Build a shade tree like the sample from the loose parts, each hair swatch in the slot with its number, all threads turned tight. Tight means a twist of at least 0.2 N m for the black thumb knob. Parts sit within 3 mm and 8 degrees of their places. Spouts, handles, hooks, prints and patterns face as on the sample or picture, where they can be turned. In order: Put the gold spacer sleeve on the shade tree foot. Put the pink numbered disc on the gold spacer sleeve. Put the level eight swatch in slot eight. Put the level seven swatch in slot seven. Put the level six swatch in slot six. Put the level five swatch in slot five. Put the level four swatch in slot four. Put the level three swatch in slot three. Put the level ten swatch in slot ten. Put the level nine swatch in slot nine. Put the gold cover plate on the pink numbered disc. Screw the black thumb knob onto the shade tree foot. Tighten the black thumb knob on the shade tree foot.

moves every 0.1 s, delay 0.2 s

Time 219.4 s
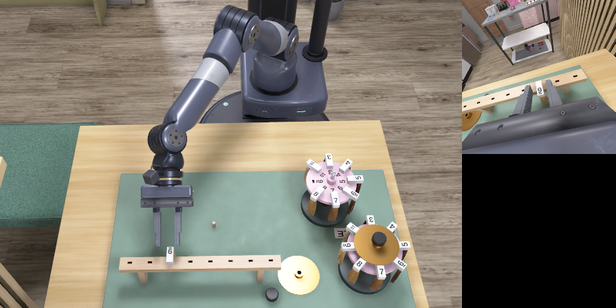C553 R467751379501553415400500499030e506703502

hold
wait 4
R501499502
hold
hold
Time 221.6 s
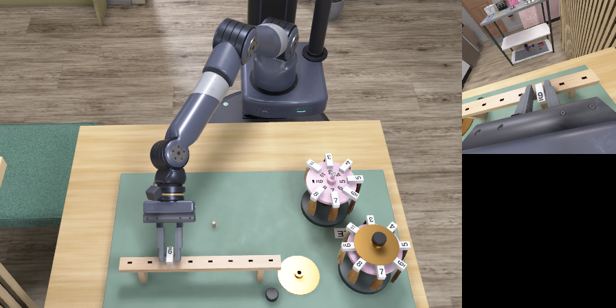C553 R468757373501552415400500499017e505709497

hold
R501499501500500500495
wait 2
R501493501
R501486502
R501482509
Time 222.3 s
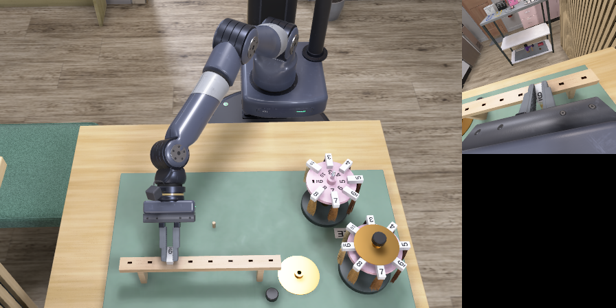C553 R468757373501552415400500499014e505708497

R500483516
R504486519500497500500
R510492521500493500500
R519495521500489500500
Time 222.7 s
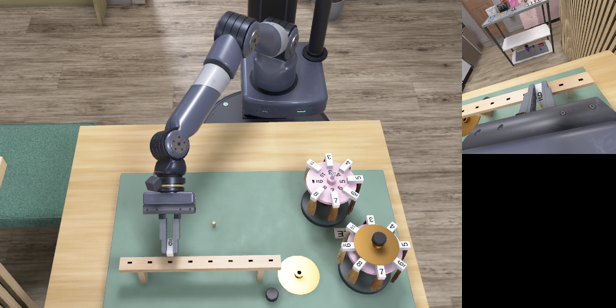C553 R469750378501552415400500498014e506702502

R527495520500485500500
R531495519500483500500
R532495518500482500500
R532495517500481500500
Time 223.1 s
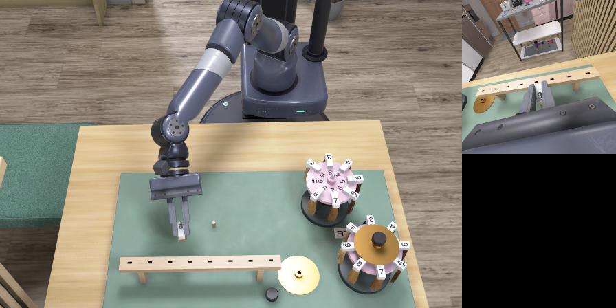C553 R478748386517552416402500480014e508696508

R532496517500481500500
R531497517500482499500
R531496516500482499500
R531496516500482500500
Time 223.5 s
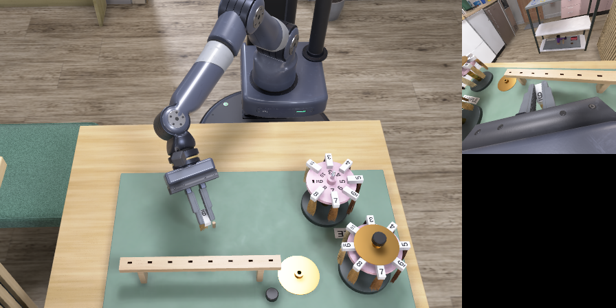C553 R490747393536552423410499457014e509695509

R531495517500482500500
R531496517500482500500
R531496517500482500500
R529496518500482500500
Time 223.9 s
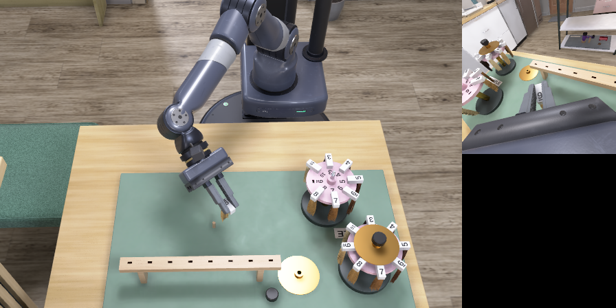C553 R504745400556552436425500434014e510694510

R530496518500482500500
R530497518501482500500
R531497518501482500500
R530496517500482499500
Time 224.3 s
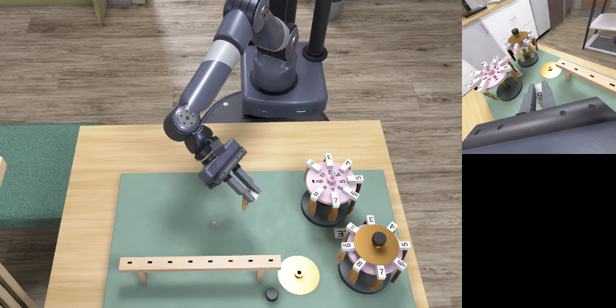C553 R519744408573553456448499414014e513694508

R532496517500482499500
R532497517500482500500
R533497517500482500500
R535499515500483500500
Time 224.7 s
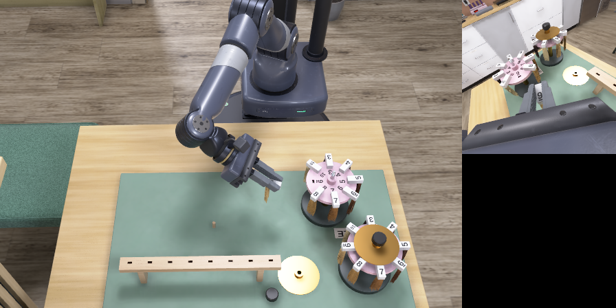C553 R533742415582552477473500404014e516695505

R535500511500485500500
R528503508500489500500
R519505505500494500500
R510505502500497499500
